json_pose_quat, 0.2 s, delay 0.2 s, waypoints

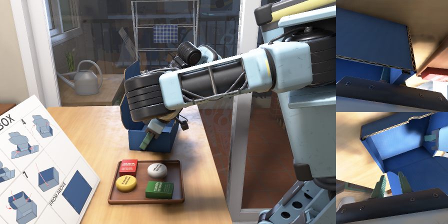R 537 -80 136, 55 25 -80, -21 96 15, 34. L 506 102 25, 50 12 -86, -22 98 1, 9. Base. Camera 87 892 496, 36 -86 -37, -93 -38 -1
{"right": {"position": [0.537, -0.080, 0.136], "rotation": [0.297, -0.079, 0.946, 0.106], "gripper": 0.034}, "left": {"position": [0.506, 0.102, 0.025], "rotation": [0.262, -0.103, 0.959, 0.034], "gripper": 0.009}, "base": [0.000, 0.000, 0.000]}

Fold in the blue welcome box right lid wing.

{"right": {"position": [0.506, -0.113, 0.056], "rotation": [0.179, -0.110, 0.978, 0.022], "gripper": 0.035}, "left": {"position": [0.505, 0.105, 0.009], "rotation": [0.269, -0.103, 0.957, 0.042], "gripper": 0.004}}
